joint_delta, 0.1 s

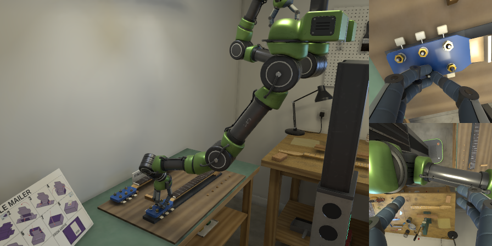R joints 14 93 114 9 104 -9, 220 -275 1747, -17 4 -98, 99 0 -17, 90, tips 0 -54 146, 12 53 147, -12 53 147. L joints 7 25 54 34 -99 59, 574 223 928, 1 1 -100, -38 -92 -1, 0, tips 0 8 145, 12 -7 146, -12 -3 145. Torso joints 836. Base. Camera -177 1191 1672, 53 -81 -27, -84 -55 1

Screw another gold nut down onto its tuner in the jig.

R498499497498502502501t500500500i500500500m500500500 L462593339307396127500t500496499i500502499m500500500 B500500500
